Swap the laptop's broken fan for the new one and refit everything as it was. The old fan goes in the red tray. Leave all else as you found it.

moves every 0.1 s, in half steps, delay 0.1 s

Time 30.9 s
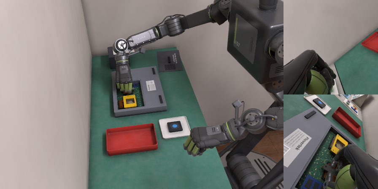C537 R467743578500600497513497401002t518532606i519555607m507543572r490540563l479539557e526687635 L525700434458591500591542500000t522456581i517452625m506456574r490460566l478461560e637645415

R502496501m500500497r500500497l500500498
R502492501m500500497r500500497l500500498
R502484501
R502476501t499502497i501493495m500500497r500501497l500501498
R502474501t499499498i501495497m500500497l500501498
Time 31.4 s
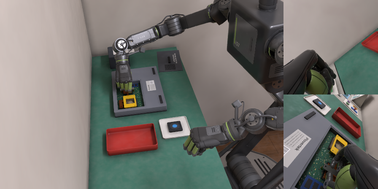C537 R467742578501600497513497401002t518533607i518556609m507544567r490540559l479540553e526687635 L524700433458591500591542500000t522456581i517452625m506456574r490460566l478461560e637645415

R502472501i501494496
R502474501m500501498r500501499l500501499
R502482501i501495497
hold
Ri501496498r499502499
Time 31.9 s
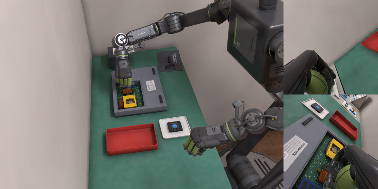C537 R467736577501600497513497401005t518530606i519555607m507544563r490541556l478542551e526685637 L525700433458591500591542500000t522456581i517452625m506456574r490460566l478461560e637645415

hold
hold
hold
R501498503
hold
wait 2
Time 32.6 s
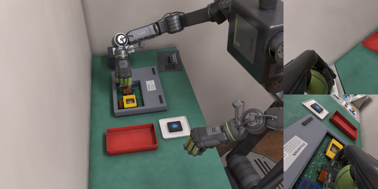C537 R467736578501600497513497401005t517530606i519555607m507545563r490543556l478542551e526685637 L525700433458591500591542500000t522456581i517452625m506456574r490460566l478461560e637645415

R508490494
R520484484
R543488466499502502500
R563496452499504502500
R576498439500504500500
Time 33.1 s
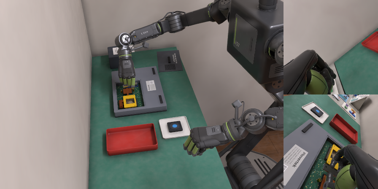C537 R474734572500600497512497401005t517530606i519555607m507545563r490543556l478542551e527685639 L524700433458591500591542500000t522456581i517452625m506456574r490460566l478461560e637645415

R580498434
R577498436500502500500
R573502441500504500500
R553512457
R531524477
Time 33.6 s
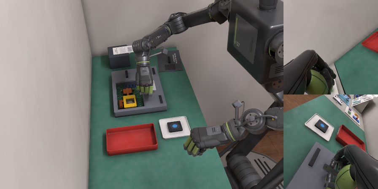C537 R494734556500600498509498400005t517530606i519555607m507545563r490543556l478542551e531688642 L525700433458591500591542500000t522456581i517452625m506456574r490460566l478461560e637645415

R513524492
R504520499
R501512503
hold
hold
